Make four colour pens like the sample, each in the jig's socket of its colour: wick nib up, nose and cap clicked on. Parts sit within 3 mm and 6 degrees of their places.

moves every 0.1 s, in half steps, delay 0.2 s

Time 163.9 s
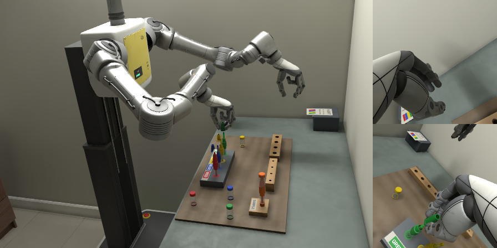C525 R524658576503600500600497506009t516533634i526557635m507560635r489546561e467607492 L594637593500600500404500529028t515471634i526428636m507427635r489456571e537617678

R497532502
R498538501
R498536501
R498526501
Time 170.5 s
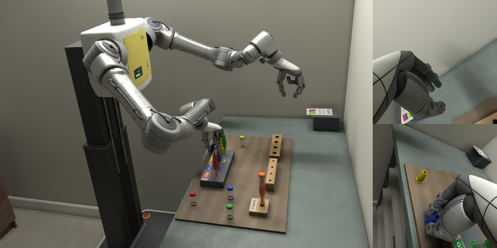C525 R512694597500600500584500554011t516532635i526559636m507560635r489543571e468624501 L594637593500600500404500529028t515471634i526428636m507427635r489456571e537617678

Rt501508498r500500497
Rt500507498r500500497
Rt500507499i499495498r500500497
Rt500507498r500500497
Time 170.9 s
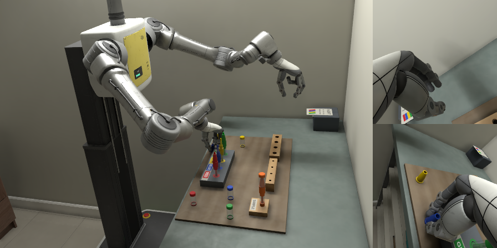C525 R512694597500600500584500554009t516535634i526559636m507561635r489543567e468624501 L594637593500600500404500529028t515471634i526428636m507427635r489456571e537617678

Rt500508498r500501497
Rt500508498r500501497
Rt500508498m499497499
R498496501t500508498r500501498
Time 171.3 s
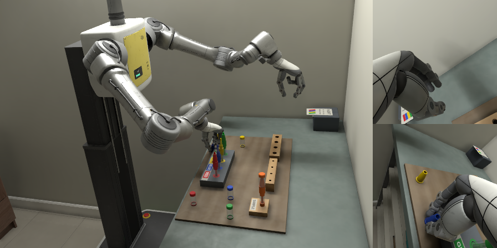C525 R512694597500600500584500554009t516535634i526559636m507561635r489544563e468624501 L594637593500600500404500529028t515471634i526428636m507427635r489456571e537617678

R498484501500502500500t500508498r500501498
R499468498t500509497
R500442493502506499500t500509497i499495498m500497498r500501499
R498418484502510499500t500509498
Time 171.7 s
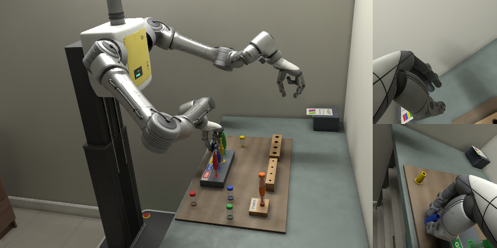C525 R512690597500600500584500554009t516535634i526559636m506561635r489545561e468622501 L594637593500600500404500529028t515471634i526428636m507427635r489456571e537617678

R499410471500512500500t500509498i499494498m500496498e500454473
R501410457500514500500t500509498
R503418443500514500500t500509497
R503424433499514498500t500509497
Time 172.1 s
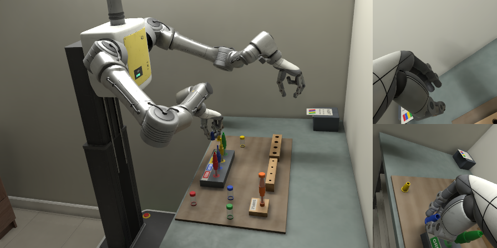C525 R513672591501600501589499546009t516535634i526558636m506561634r489546560e467612494 L594637593500600500404500529028t515471634i526428636m507427635r489456571e537617678

R503434423499516498500t499509497
R504442418500516500500t499509498
R505454412500514500500t499509498
R504470408500514500500t499509498
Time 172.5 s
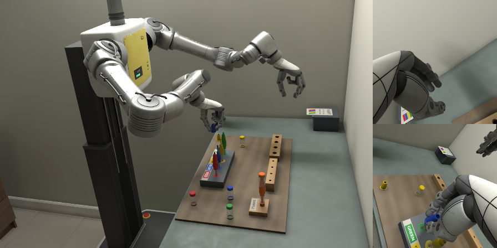C525 R514657574502600501594498535009t516535634i526558636m506561634r489546560e458597483 L594637593500600500404500529028t515471634i526428636m507427635r489456571e537617678

R504492408500514500500t499509497
R504510418500512500500t499509497
R504522445500508500500t499509497
R502524472498506501500t499509498
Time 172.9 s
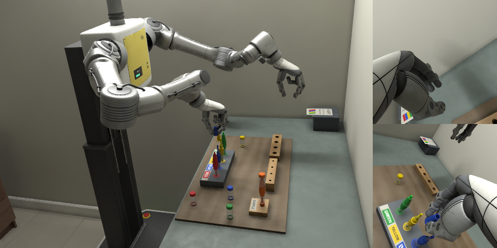C525 R515655554502600501597498526009t516535634i526558635m506561634r489546560e442587476 L594637593500600500404500529028t515471634i526428636m507427635r489456571e537617678

R499516491t499509498
R498504501499500498500t499509498m500497499
Rt499509497
Rt499509497
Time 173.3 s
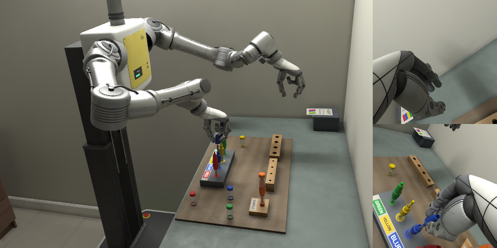C525 R516658550502600501597498524009t516535634i526558635m506561635r489546560e440588475 L594637593500600500404500529028t515471634i526428636m507427635r489456571e537617678

Rt499509497
R498508504t498509497
R496522505t498509498
R496534505t498509498
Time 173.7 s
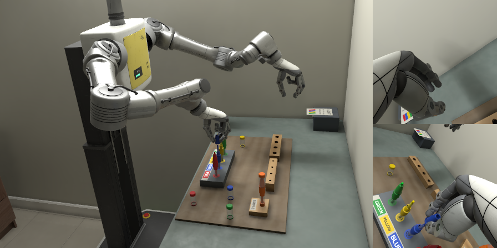C525 R516659550502600501597498524009t516535634i526558635m506561635r489546560e440588475 L594637593500600500404500529028t515471634i526428636m507427635r489456571e537617678

R498538504t498509498
R500534503t498509497
R498526501t498509497
R497512502t498509497
